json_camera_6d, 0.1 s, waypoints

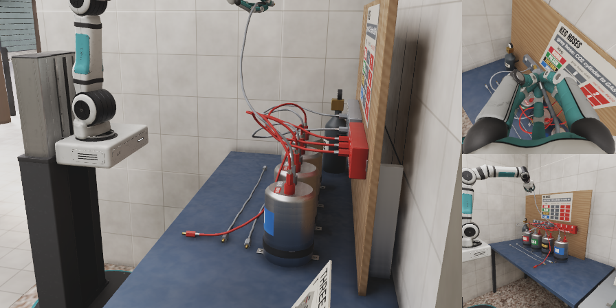R 105 -469 1372, 83 28 48, 14 73 -67, 11, tips 0 -11 146, 12 -4 146, 9 13 146, -9 11 147, -11 -4 146. Base. Camera 635, 0 -96 -29
{"arm": {"position": [0.105, -0.469, 1.372], "rotation": [0.534, -0.624, -0.571, 0.140, 0.731, -0.668], "gripper": 0.011, "thumb": [0.000, -0.011, 0.146], "index": [0.012, -0.004, 0.146], "middle": [0.009, 0.013, 0.146], "ring": [-0.009, 0.011, 0.147], "little": [-0.011, -0.004, 0.146]}, "base": [0.000, 0.000, 0.000]}

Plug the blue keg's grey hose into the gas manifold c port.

{"arm": {"position": [0.138, -0.471, 1.382], "rotation": [0.463, -0.543, -0.701, 0.110, 0.820, -0.562], "gripper": 0.000, "thumb": [0.000, 0.001, 0.139], "index": [-0.005, 0.002, 0.135], "middle": [-0.002, -0.003, 0.135], "ring": [0.003, -0.004, 0.136], "little": [0.006, 0.002, 0.135]}, "base": [0.000, 0.000, 0.000]}
